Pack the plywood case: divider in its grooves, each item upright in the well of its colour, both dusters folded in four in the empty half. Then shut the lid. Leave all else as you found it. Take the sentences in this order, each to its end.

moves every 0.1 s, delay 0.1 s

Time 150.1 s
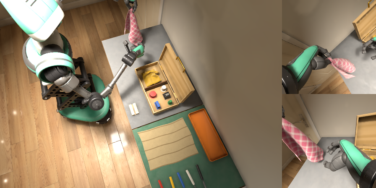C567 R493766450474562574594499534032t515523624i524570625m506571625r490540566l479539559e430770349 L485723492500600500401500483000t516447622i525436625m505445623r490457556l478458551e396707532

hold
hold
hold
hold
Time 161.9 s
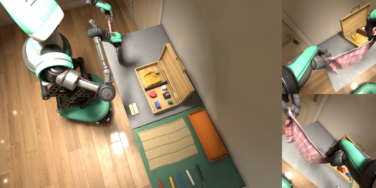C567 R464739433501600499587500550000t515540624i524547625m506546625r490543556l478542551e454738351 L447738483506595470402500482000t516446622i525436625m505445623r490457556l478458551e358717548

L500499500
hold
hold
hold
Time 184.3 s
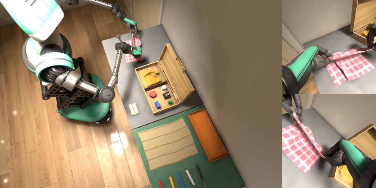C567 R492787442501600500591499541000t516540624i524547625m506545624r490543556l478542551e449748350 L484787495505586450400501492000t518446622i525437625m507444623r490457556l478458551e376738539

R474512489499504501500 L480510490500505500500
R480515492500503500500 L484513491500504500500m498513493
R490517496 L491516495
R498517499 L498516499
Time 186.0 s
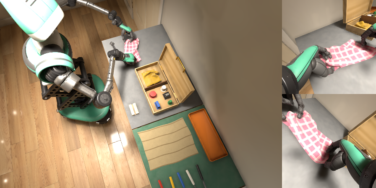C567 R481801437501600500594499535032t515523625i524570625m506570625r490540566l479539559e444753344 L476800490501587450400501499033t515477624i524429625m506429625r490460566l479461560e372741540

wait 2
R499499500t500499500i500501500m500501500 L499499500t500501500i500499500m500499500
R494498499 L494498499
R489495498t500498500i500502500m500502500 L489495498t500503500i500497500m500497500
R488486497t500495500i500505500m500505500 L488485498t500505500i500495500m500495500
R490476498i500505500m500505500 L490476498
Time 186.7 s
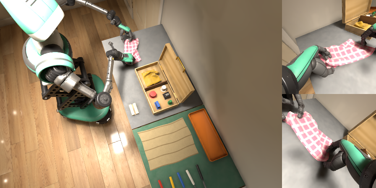C567 R477800437501600500594499535035t514522625i524572625m506572625r490540566l479539559e444753344 L473798490501587450400501498037t515479624i524427625m506427625r490460566l479461560e370740541

R492473498 L493473499
R494477499e506491500 L495476499
R498486499 L497486499
R500495500 L499495500
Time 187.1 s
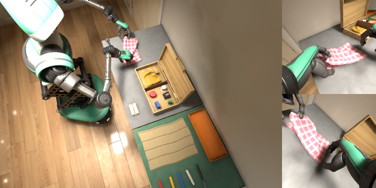C567 R475789436501600500593499535043t514518625i524576626m506576625r490540566l479539559e445750343 L470787489502587450400501498044t515482624i524424625m506424625r490460566l479461560e366736543

R500499500
hold
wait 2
L500501501
L498509505
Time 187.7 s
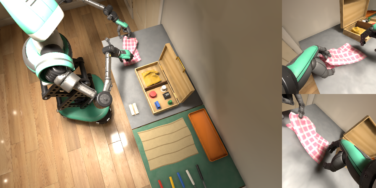C567 R475789436501600500594499535044t514518625i524576626m506576625r490540566l479539559e446750343 L470787489501587450400501499044t515482624i524424625m506424625r490460566l479461560e366736543

L496517510
L495520511
L496520509
L498518506
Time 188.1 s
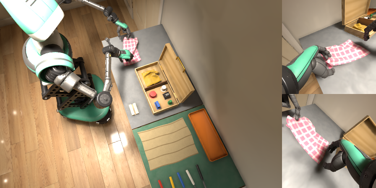C567 R475789436501600500594499535044t514518625i524576626m506576625r490540566l479539559e446750343 L468794493501587450400501499044t515482624i524424625m506424625r490460566l479461560e364737543

L499514502
L500509500
hold
hold
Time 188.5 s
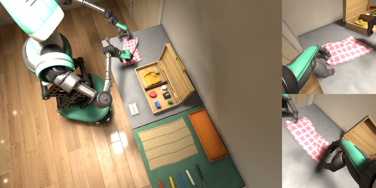C567 R475789436501600500594499535044t514518625i524576626m506576625r490540566l479539559e446750343 L468800494501586450400501499044t515482624i524424625m506424625r490460566l479461560e364739543

hold
Lt501501501i500498501m500501500
Lt500508501i498491502m499510495
Lt500518501i495481501m499525479
Lt500524499i494477499m500530460
Lt500522498i494481497m500519462
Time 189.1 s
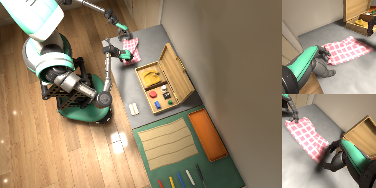C567 R475789436501600500594499535044t514518625i524576626m506576625r490540566l479539559e446750343 L468800494501587450400501499051t515491626i522413627m506437618r490460566l479461560e364739543

Li498490497m501507477
Li498496499m501502491
Lm500501494
Lm500500495
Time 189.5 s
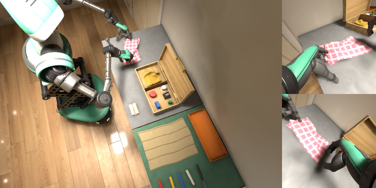C567 R475789436501600500594499535044t514518625i524576626m506576625r490540566l479539559e446750343 L468799494501587450400501499071t515512623i517397625m506457580r490460566l479461560e364739543

hold
hold
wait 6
R500499501500499500500 L499497500t500498501i499503501
R501499507500493500500 L499487501t500494502i499506502
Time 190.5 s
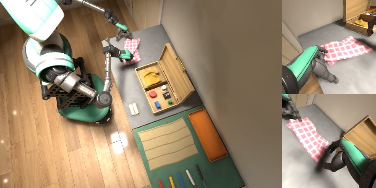C567 R475789436501600500594499535044t514518625i524576626m506576625r490540566l479539559e446750343 L468799494501587450400501499072t515512623i516394624m506457575r490460566l479461560e364739543

R503498513500487500500 L499476503t500492502i499508502
R504497517500484500500 L496468508502502500500t500488501i500512501e494483507
R503497519500482500500 L491466514506504500500t500489500i500511500
R503498520500482500500 L486468523510505499500t500493501i500506501m500500499l500500499
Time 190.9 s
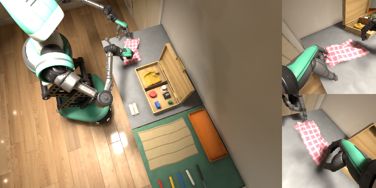C567 R476788441500600500587500550044t514518625i524576626m506576625r490540566l479539559e447749345 L467790496501587451400501500058t515503625i515404626m506457575r490460566l479461560e363735544

R503498520500482500500 L481472531514507498500t500502500i500498500l499500500
R503498521500481500500 L478475534516509498500t500499499i500501499l500500501
R503498522500481500500 L477477535516509499500t501490500i501509500m500500499r500500499l500500499
R504499523500482500500 L478479535517509499500t501475499i502523499m500500497r500500497l501500497
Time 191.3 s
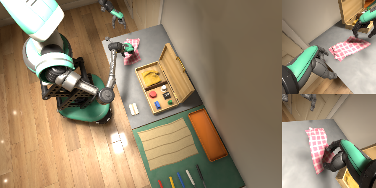C567 R477787450500600500569500572044t514518625i524576626m506576625r490540566l479539559e450748349 L459778509499595469401503510051t515498625i515409626m506457574r490460566l478461560e354727547

R504500523500482500500 L478480534517509498500t500501500i500498500m500500501r500500501l501500500
R503501524500482500500 L480481532515508499500l500500501
R503501526501482500500e507494521 L483483527513507499500r500500502
R503501527501482500500 L490491515t500505499
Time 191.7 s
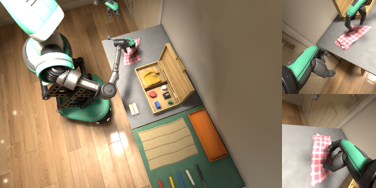C567 R479788460500600499547501588044t514518625i524576626m506576625r490540566l479539559e452747357 L450769525499600493403501523041t515491625i515415626m506457574r490460566l479461559e344720548

R503502528500482500500 L497497505502501500500
R503504531500481500500
R504504533500481500500
R503504534501482499500
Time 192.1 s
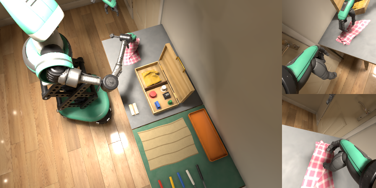C567 R481789473500600499521501598044t514518625i524576626m506576625r490540566l479539559e455745370 L447767529500600500404500527048t515496624i515411626m506457574r490460566l478461559e341719548

R503504535501482499500
R503504533500483500500
R503504528500485500500
R502502516500491499500
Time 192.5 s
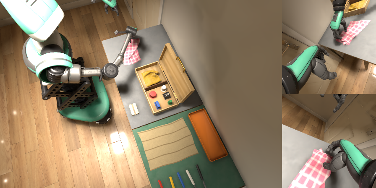C567 R483791488500600500494500600044t514518625i524576626m506576625r490540566l479539559e453743389 L447767529500600500404500526048t515496624i515411626m506457574r490460566l478461559e341719548

hold
hold
hold
hold
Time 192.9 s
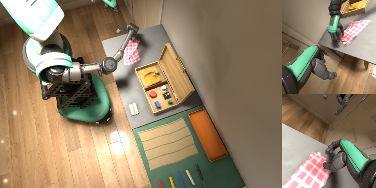C567 R483792492500600499486501599044t514518625i524576626m506576625r490540566l479539559e451741396 L447767529500600500404500526048t515496624i515411626m506457574r490460566l478461559e341719548

L499500500
R500501500
hold
hold
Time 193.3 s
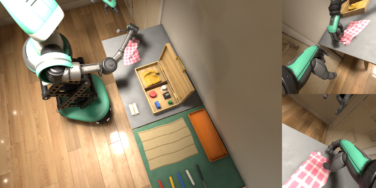C567 R483792492500600499486501599044t514518625i524576626m506576625r490540566l479539559e451741396 L447767529500600500404500526048t515496624i515411626m506457574r490460566l478461559e341719548

hold
R501506499
R501516498500501501500
R501523497500502501500
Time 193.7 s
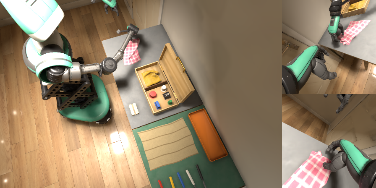C567 R484794492500600499486501599044t514518625i524576626m506576625r490540566l479539559e451742396 L447767529500600500404500526048t515496624i515411626m506457574r490460566l478461559e341719548

R501525498500503500500
R501523498
R500519499
R500514500500500500500
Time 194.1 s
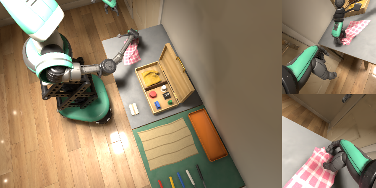C567 R484804491500600499489501599044t514518625i524576626m506576625r490540566l479539559e449746396 L447767529500600500404500526048t515496624i515411626m506457574r490460566l478461559e341719548

hold
R500508498t501502500
R501506498500500501500t502502500
R501504499t503502500
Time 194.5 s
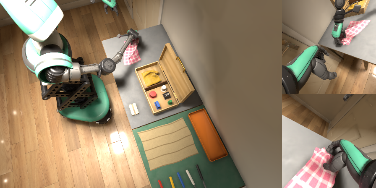C567 R484804491500600498489502599045t513516624i524576626m506576625r490540566l479539559e449746397 L447767529500600500404500526048t515496624i515411626m506457574r490460566l478461559e341719548

hold
R500503498t501505500i500495500m500495500
R500502497
R500502497t501505500i500495500m500495500
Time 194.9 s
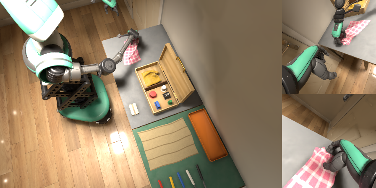C567 R484804491500600498489502599041t514518624i524574626m506574625r490540566l479539559e449746397 L447767529500600500404500526048t515496624i515411626m506457574r490460566l478461559e341719548

R500502497t501504500i500494500m500495500
R500503496t501504500m500495500
R500503496t501504500i500494500m500495500
R500502496t501504500i500494500m500495500
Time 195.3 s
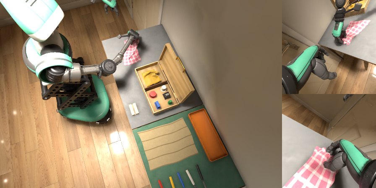C567 R484804490500600499489501599030t514522624i524567626m506568625r490540566l479539559e449746395 L447767529500600500404500526048t515496624i515411626m506457574r490460566l478461559e341719548

R500502497t501504500i500494500m500495500
R500503497t501504501i500494500m500494500
R500503496i500494500m500494500
R500502496t501505500i500494500m500494500
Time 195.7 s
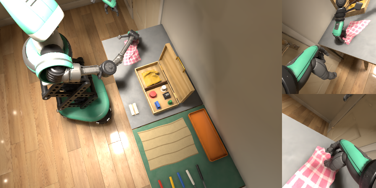C567 R484804489500600499489501599019t514527625i524560626m506561626r490540566l479539559e449747394 L447767529500600500404500526048t515496624i515411626m506457574r490460566l478461559e341719548

R500503496t501506500i500494500m500494500
R501503496t501506500i500493500m500494500
R501503496t501506500i500493499m500493499
R500503495t501507499i499492498m500497498
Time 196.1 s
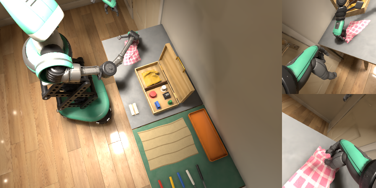C567 R484804488500600499489501599009t514531625i524553626m507558627r490540566l479539559e450747393 L447767529500600500404500526048t515496624i515411626m506457574r490460566l478461559e341719548

R500503495t501508499
hold
R500502498t501506500
Rt502508497i498495498m499495498
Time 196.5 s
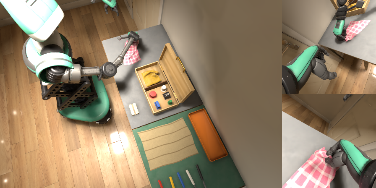C567 R484804486500600499489501599002t514536625i524549625m507556626r490540566l479539559e450748391 L447767529500600500404500526048t515496624i515411626m506457574r490460566l478461559e341719548

R500503499t503521492i496489495m499488495r500501498l500501498
Rt505533484i494482492m498483491r500500497
Rt506535482i493481491m498484491l501500497
Rr499500497l501500498
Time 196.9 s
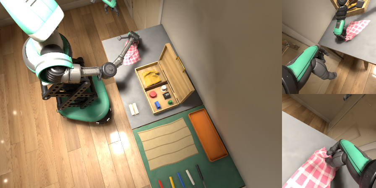C567 R484804486500600499489501599000t514537624i523548625m508552624r491540563l479540557e450748391 L447767529500600500404500526048t515496624i515411626m506457574r490460566l478461559e341719548

Rt505536482l501500498
Rr500500497l500500498
R500499500i493484492m497484492l500500498
R500494500t506536482r500501497l500500498
R500486499m498484491l500501498
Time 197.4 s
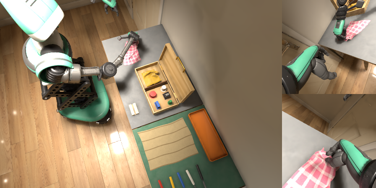C567 R484804486499600499489501599000t513538624i524547625m507552625r490540560l479540554e450747391 L447767529500600500404500526048t515496624i515411626m506457574r490460566l478461559e341719548

R500479499r500501498l500501498
R500475499r500501498
R499475499l500501499
R500478500r499501499l500501499
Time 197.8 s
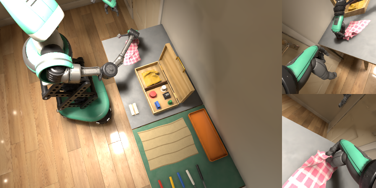C567 R484796486499600499489501599000t512539624i524546624m505551625r490541557l478541552e452745390 L447767529500600500404500526048t515496624i515411626m506457574r490460566l478461559e341719548

R500486500r499501499
hold
hold
Rr500501500
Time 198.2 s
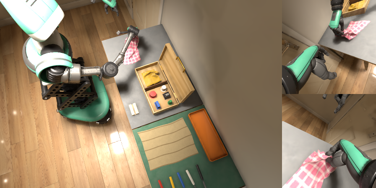C567 R484790486499600499489501599000t512539624i524546624m505551625r490542556l478542551e453743389 L447767529500600500404500526048t515496624i515411626m506457574r490460566l478461559e341719548

hold
hold
hold
hold
